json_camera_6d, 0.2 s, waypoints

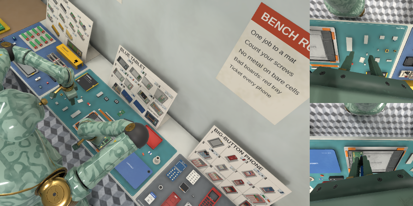R -304 196 1272, -7 40 91, -86 -49 15, 11. L -456 -18 1360, -15 53 84, -59 -73 35, 43. Base. Camera 1282, 15 -53 -84
{"right": {"position": [-0.304, 0.196, 1.272], "rotation": [-0.506, 0.775, -0.380, -0.860, -0.486, 0.154], "gripper": 0.011}, "left": {"position": [-0.456, -0.018, 1.360], "rotation": [-0.796, 0.435, -0.421, -0.586, -0.729, 0.354], "gripper": 0.043}, "base": [0.000, 0.000, 0.000]}

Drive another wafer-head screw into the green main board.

{"right": {"position": [-0.303, 0.194, 1.269], "rotation": [-0.506, 0.772, -0.384, -0.860, -0.488, 0.151], "gripper": 0.000}, "left": {"position": [-0.456, -0.019, 1.360], "rotation": [-0.796, 0.435, -0.422, -0.586, -0.729, 0.354], "gripper": 0.043}, "base": [0.000, 0.000, 0.000]}
